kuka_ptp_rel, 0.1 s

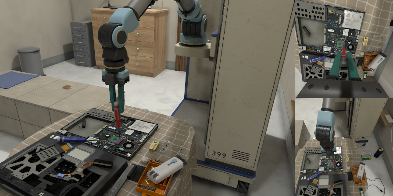R joints 1 53 -11 74 12 55 -16, 809 -213 150, 0 1 -100, -3 100 1, 17. Torso joints 418. Camera 1417 174 513, -83 -38 -41, -42 91 0

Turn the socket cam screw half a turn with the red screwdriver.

PTP_REL {A1 0.08, A2 0.09, A3 0.02, A4 0.01, A5 0.01, A6 -0.09, A7 -0.07}
GRIP(8.2)
